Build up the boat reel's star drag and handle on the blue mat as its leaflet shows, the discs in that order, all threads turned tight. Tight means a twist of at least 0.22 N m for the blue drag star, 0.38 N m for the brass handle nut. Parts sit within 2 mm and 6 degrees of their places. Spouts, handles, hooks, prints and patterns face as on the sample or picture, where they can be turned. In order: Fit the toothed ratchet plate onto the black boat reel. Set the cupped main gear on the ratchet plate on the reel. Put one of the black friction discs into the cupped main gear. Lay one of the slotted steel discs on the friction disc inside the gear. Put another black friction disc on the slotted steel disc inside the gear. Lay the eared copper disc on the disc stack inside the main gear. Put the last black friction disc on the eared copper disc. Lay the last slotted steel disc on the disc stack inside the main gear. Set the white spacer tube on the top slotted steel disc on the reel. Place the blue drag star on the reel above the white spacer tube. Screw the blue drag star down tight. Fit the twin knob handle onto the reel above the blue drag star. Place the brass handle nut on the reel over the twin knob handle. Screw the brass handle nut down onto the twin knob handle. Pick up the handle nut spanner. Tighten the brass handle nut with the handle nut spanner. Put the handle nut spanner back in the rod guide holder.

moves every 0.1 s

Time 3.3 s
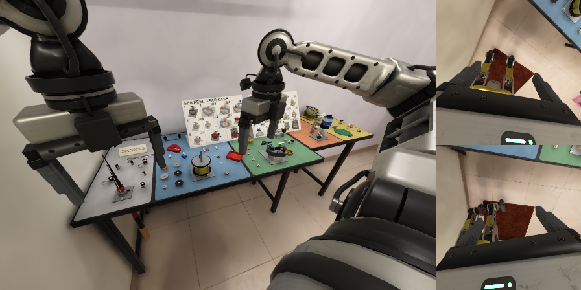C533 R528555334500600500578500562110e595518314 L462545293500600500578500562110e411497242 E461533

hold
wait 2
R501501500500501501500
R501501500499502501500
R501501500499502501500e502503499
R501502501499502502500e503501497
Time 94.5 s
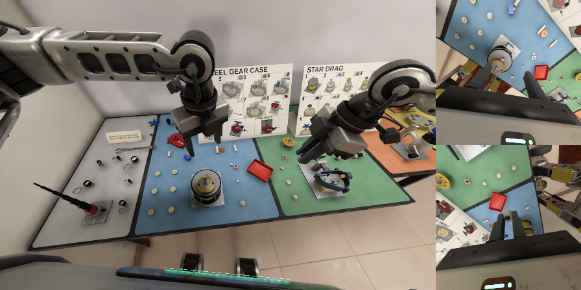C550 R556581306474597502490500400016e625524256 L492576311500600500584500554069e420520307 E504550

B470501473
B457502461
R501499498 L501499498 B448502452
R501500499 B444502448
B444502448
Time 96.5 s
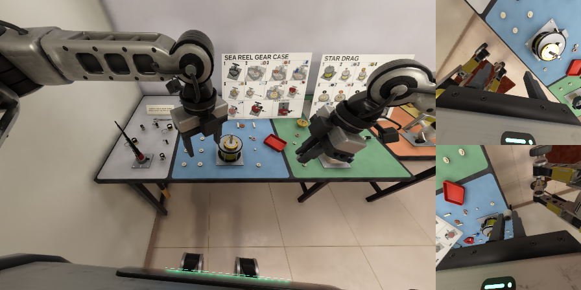C550 R556581306474597502490500400016e624524257 L491576311500600500584500554069e419520307 E504550

B500500532
L501500500 B500500517
R501500499 B503500505
L502500500 B514500500
B529500499
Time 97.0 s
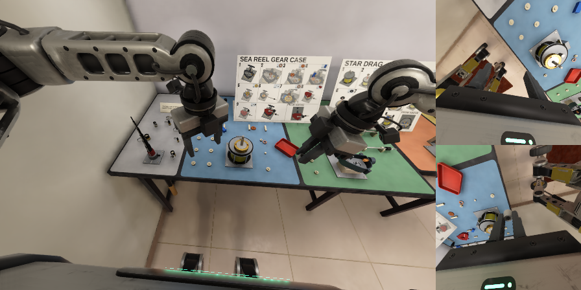C550 R556581306474597503490500400016e625524258 L492576312500600500584500554069e420520308 E504550

B543500500
B552500501
B557500501
B557500500
B553500500
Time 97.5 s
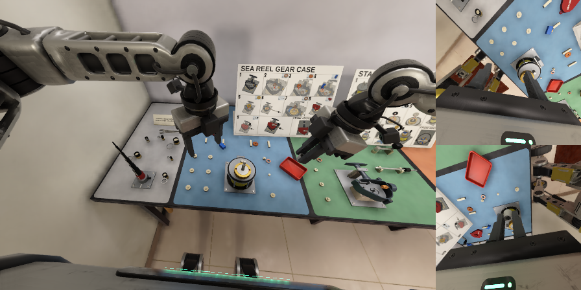C550 R556581306474597502490500400016e625524257 L492576311500600500584500554069e420520307 E504550

B545500501
B533500501
B518500500
B505500497
B499500488
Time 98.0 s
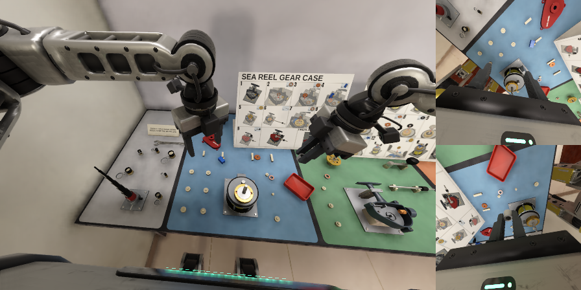C550 R556581306474597502490500400016e625524257 L492576311500600499584500554069e420520306 E504550

B498500475
R501500500 B499500461
R502500500 B500500448
B501500439
L501500500 B501500432
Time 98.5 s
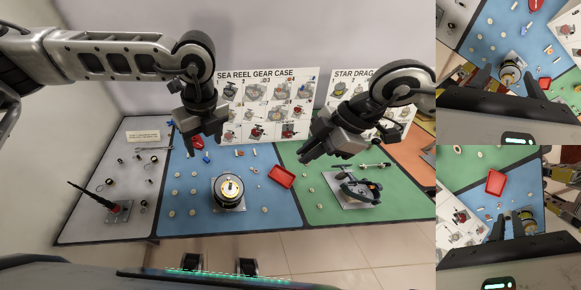C550 R557581306474597502490500400016e625524257 L492576311500600500584500554069e420520307 E504550

B501500428
B500500428
B500500430
R500500499 B500500435
B500500443
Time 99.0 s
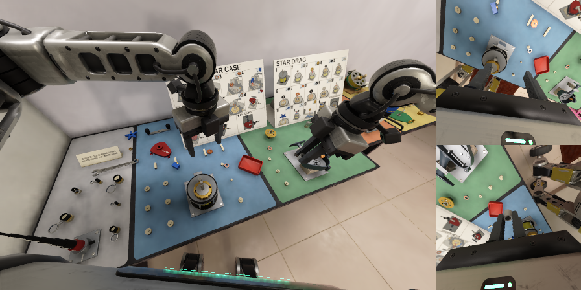C550 R557581306474597503490500400016e625524257 L492576311500600500584500554069e420520307 E504550

B500500454
R499500500 B500500466
L499500500 B500500480
R499500501
R499500501 L499500500
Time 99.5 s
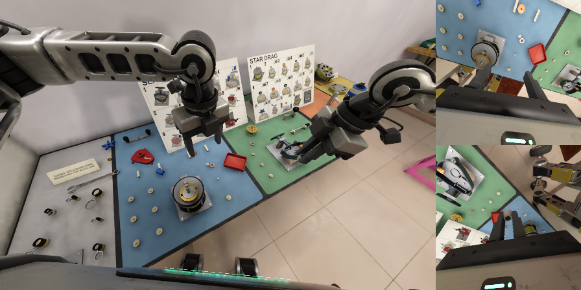C550 R556581306474597502490500400016e625524257 L492576311500600500584500554069e420520307 E504550

hold
hold
hold
R497494499 L494502502
R491488498 L486505505
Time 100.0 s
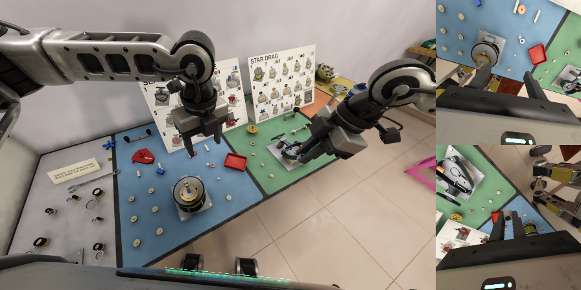C550 R556580306474597502490500400016e624524257 L491576312500600500584500554069e419521307 E504550

R476486496 L474509510
R462489493 L465512514
R453494491 L458514516
R450498490 L455515517
R448500489e470490539 L455516517500499500500
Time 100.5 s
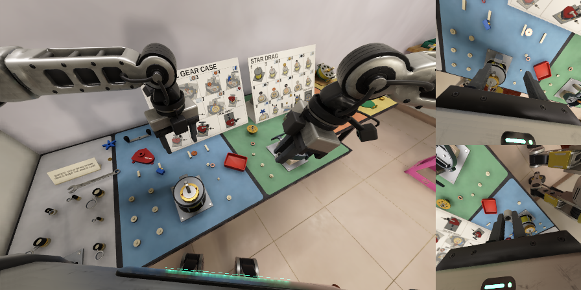C550 R539575303475597502490500400016e616521272 L474582318500600500584500554069e402525298 E504550

R448501489e463488539 L455516517
R448502490 L454516518
R448502490 L454515518
R448501490 L455515518
R449501490 L455516517
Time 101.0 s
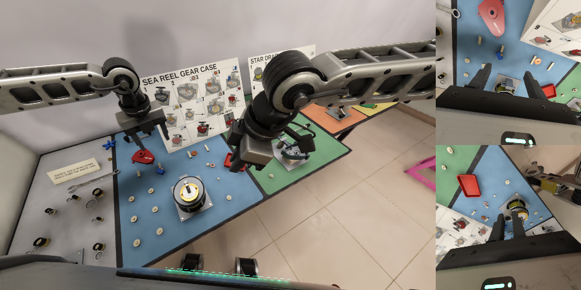C550 R510576297474597502490500400016e593516292 L449591328501600500583500555069e389529286 E504550

R449503490 L455516518e487502484
R450506490 L455515518e490500487
R455513491 L455515518501499500500
R463519492 L455515517
R477520495 L455515518
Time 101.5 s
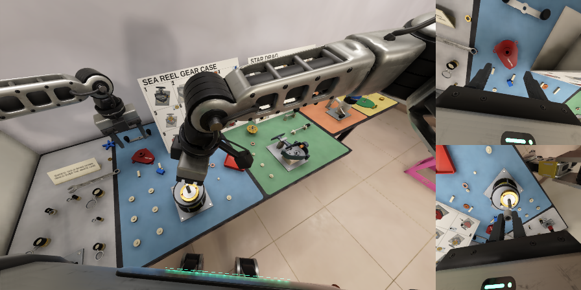C550 R483580292474597502490500400016e566518302 L424600338501600500583500556069e383531279 E504550

R491517499 L455515518
R498510500 L455516518500499501500
L455516518
L455516518
L456516517
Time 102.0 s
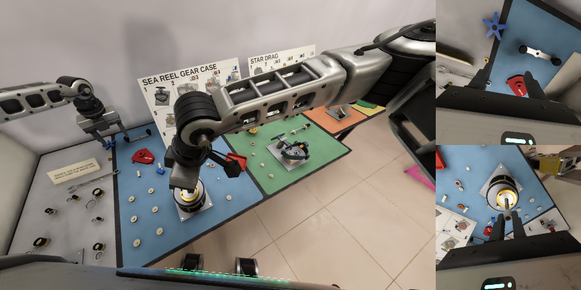C550 R479586291474597502490500400016e563521303 L399608348500600499582500557069e384535280 E504550

L459516516
L464517515
L474515510
L485512506
L494506503
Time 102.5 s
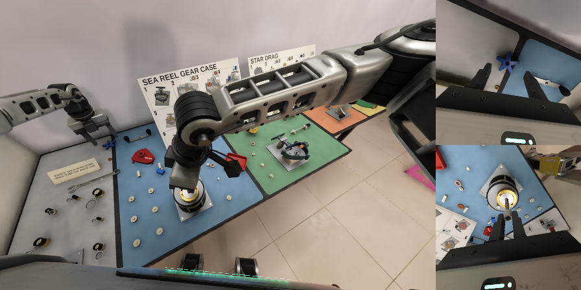C550 R479586291474597502490500400016e563521303 L379617355500600500582500557069e391541287 E504550

hold
hold
L500500500
R500502500 L500502500
R500503500 L499504500
R500504500 L499505500500499500500
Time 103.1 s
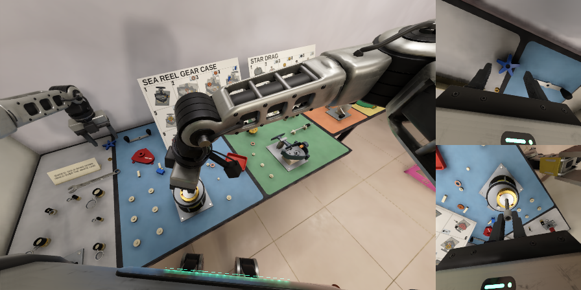C550 R479587291474597502490500400016e563521303 L379619355500600500582500557069e392541288 E504550

R500505500 L500505500
R500506500 L500505500
R500506500 L499505501
R500506500 L499505501
R500505500 L500505500
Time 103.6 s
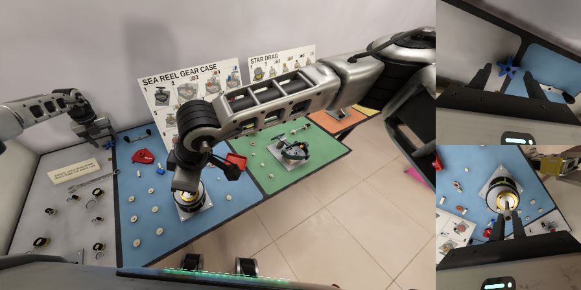C550 R479590291474597502490500400016e563523303 L378621355500600500582500557069e393543289 E504550

R500505500 L500505500
R500505500 L500505500
R500506500e498499500 L500505500
R500506500 L500505500
R500505500 L501505500
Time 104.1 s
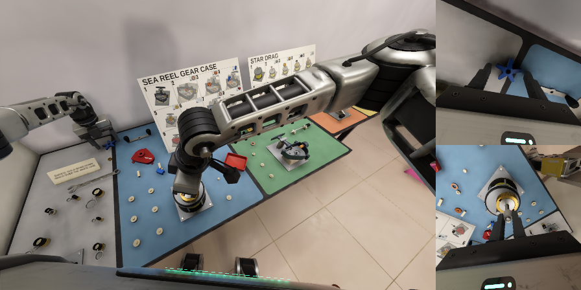C550 R479593291474597502490500400016e562523303 L378624355500600500582500557069e394544289 E504550

R501505500 L501504500
R500505500 L500502500
R500506500
R500506500
R500505500
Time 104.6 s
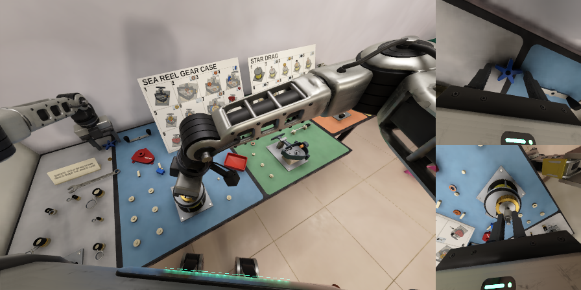C550 R479596291474597502490500400016e562525303 L379625355500600500582500557069e395545290 E504550

R500505500
R500505500
R500506500
R500505500
R500503500
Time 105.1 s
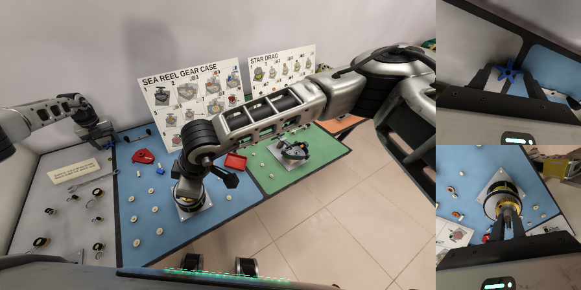C550 R479599291474597502490500400016e562527303 L379625355500600500582500557069e395545290 E504550

hold
hold
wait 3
L499501501
hold
hold
